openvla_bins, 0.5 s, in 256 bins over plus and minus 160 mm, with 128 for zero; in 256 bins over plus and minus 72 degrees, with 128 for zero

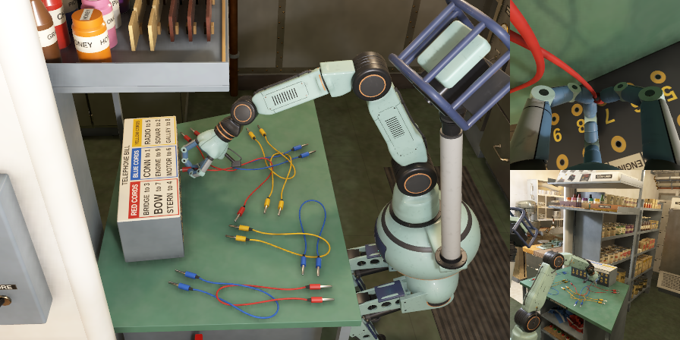R -194 0 1648, -67 66 34, -48 -2 -88, 6, tips 0 -9 130, 11 10 132, -9 -2 130. Base. Camera 1112, 2 -76 -65

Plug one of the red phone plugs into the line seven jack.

123 128 127 127 127 129 0 128 128 128 128 128 128 128 128 128 128 128 128
